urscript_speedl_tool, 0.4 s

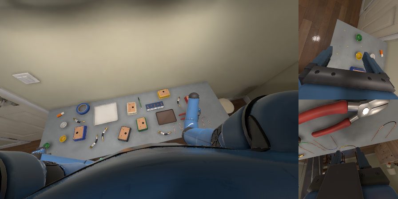R 372 850 280, 17 81 -56, 97 -5 22, 49. L -656 736 10, -57 82 9, -27 -29 92, 94. Base. Head -11 60. Camera 910, 0 87 50, 100 0 0

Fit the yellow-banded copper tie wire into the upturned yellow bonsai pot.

speedl(in_tool([0.000, 0.013, -0.152, -0.24, 1.09, 0.10]), a=5) # right
rq_move(124) # right
speedl(in_tool([0.000, 0.000, 0.000, 0.00, 0.00, 0.00]), a=5) # left
rq_move(0) # left
set_base([0.000, 0.000, 0.000])
set_head([0.00, 0.00])
